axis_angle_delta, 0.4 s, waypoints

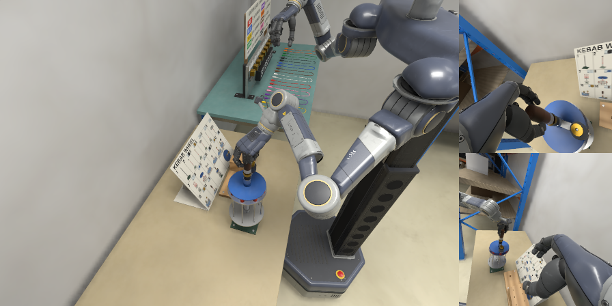R 333 -293 1371, 0 42 -91, 79 55 26, 56, tips 15 11 124, 24 82 125, 7 82 126, -10 40 66, -21 39 60. L 469 122 1130, 0 0 -100, -87 -49 0, 36, tips 15 -21 124, 24 -73 126, 6 -72 126, -10 -40 66, -22 -39 59. Base. Camera 474 711 1753, 7 -71 -71, -100 -6 -4

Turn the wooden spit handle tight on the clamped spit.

right position: -0.1 0.2 0.1; rotation: -0.98 0.12 0.17 0.1; thumb: 0.0 0.0 0.0; index: 0.0 0.0 0.0; middle: 0.0 0.0 0.0; ring: 0.0 0.0 -0.1; little: 0.0 0.0 0.0
left position: -0.1 0.1 -0.1; rotation: 0.63 0.69 -0.34 0.5; gripper: 3.4; thumb: 0.0 -0.2 0.0; index: 0.0 0.3 0.0; middle: 0.0 0.3 0.0; ring: 0.0 0.0 0.0; little: 0.0 0.0 0.0
base: 0.0 0.0 0.0
